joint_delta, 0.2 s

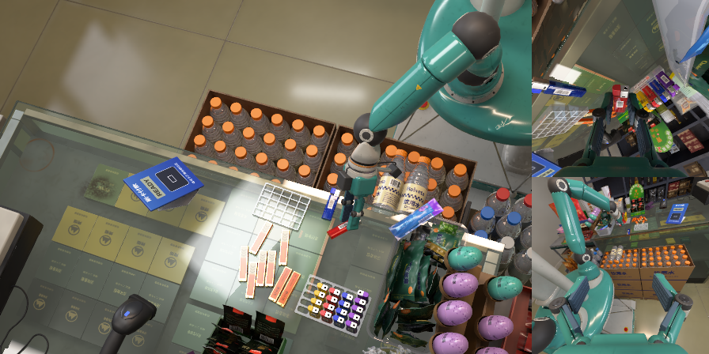R joints 0 13 88 47 97 89, 402 -92 304, -24 90 -36, 96 17 -21, 96. L joints 55 -3 119 -75 31 43, 229 654 76, 1 65 -76, -67 57 48, 23. Torso joints 507. Camera 42 1155 1681, 23 -31 -92, -93 -34 -12

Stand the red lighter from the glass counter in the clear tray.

L505499505403501371488
